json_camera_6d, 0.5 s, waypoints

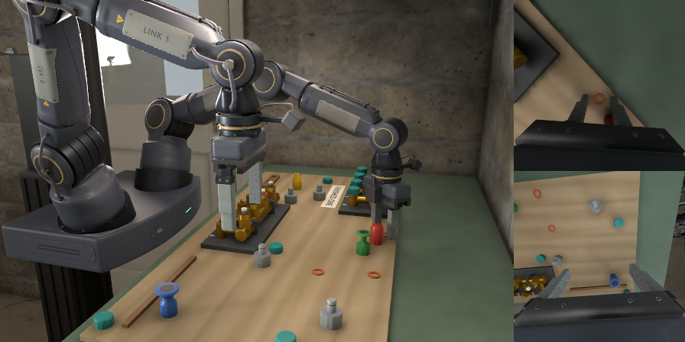R -22 59 712, 3 96 28, -32 27 -91, 110. L 292 136 1037, 3 96 27, 41 24 -88, 41. Base. Camera 447, -3 -96 -27
{"right": {"position": [-0.022, 0.059, 0.712], "rotation": [0.947, 0.062, -0.315, -0.320, 0.270, -0.908], "gripper": 0.110}, "left": {"position": [0.292, 0.136, 1.037], "rotation": [0.911, -0.136, 0.390, 0.412, 0.235, -0.880], "gripper": 0.041}, "base": [0.000, 0.000, 0.000]}

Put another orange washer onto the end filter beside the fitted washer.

{"right": {"position": [-0.022, 0.059, 0.712], "rotation": [0.947, 0.062, -0.315, -0.320, 0.269, -0.908], "gripper": 0.110}, "left": {"position": [0.293, 0.136, 1.037], "rotation": [0.911, -0.136, 0.390, 0.412, 0.235, -0.880], "gripper": 0.018}, "base": [0.000, 0.000, 0.000]}
